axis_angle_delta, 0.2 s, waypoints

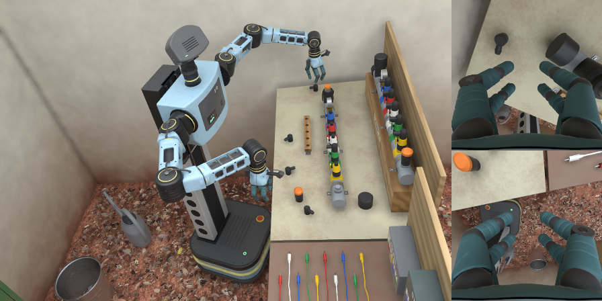R 406 -251 216, 0 0 -100, 12 -99 0, 35, tips 18 -25 131, 19 26 131, -19 25 131, -19 -25 131. L 368 625 134, -1 -1 -100, 77 -64 0, 33, tips 19 24 131, 19 -25 131, -19 -25 131, -19 25 131. Base. Camera 902 -1130 1380, -42 61 -67, 89 40 -20

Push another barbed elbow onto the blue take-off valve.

right position: 0.0 0.0 0.0; rotation: -0.80 0.60 0.11 0.3; thumb: 0.0 0.0 0.0; index: 0.0 0.0 0.0; middle: 0.0 0.1 0.0; ring: 0.0 0.0 0.0
left position: -3.6 5.9 -6.0; rotation: 0.03 -0.03 -1.00 20.6; gripper: 3.4; thumb: 0.0 0.0 0.0; index: 0.0 0.0 0.0; middle: 0.0 0.0 0.0; ring: 0.0 0.1 0.0
base: 0.0 0.0 0.0
